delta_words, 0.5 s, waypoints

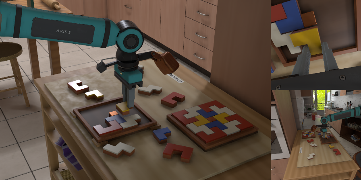R -25 637 1124, 0 100 0, -45 0 89, 24. Camera 704, 0 47 88, 100 0 0

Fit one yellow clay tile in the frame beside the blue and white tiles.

R left 1 down 3 ccw 1 close 7
